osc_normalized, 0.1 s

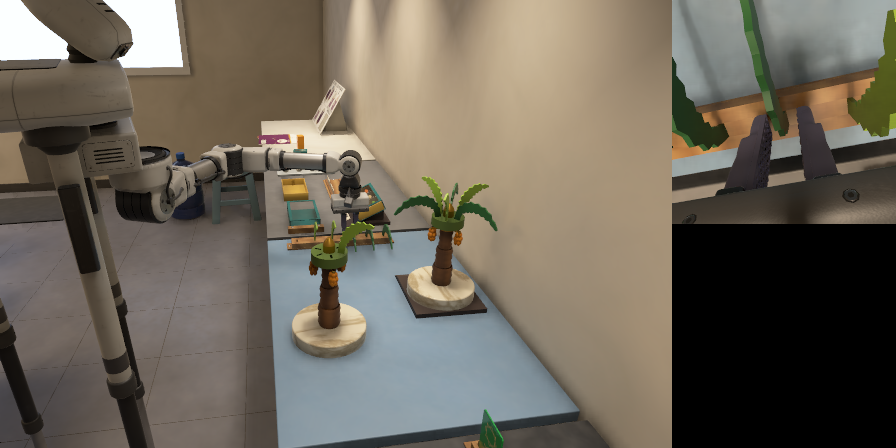R 813 93 44, 1 0 -100, -96 28 -1, 22. Base. Camera 204 -1087 674, 39 82 -41, 90 -43 0

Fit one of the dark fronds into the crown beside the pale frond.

[0.000, 0.000, 0.000, 0.000, 0.000, 0.000, 0.94, 0.000, 0.000, 0.000]
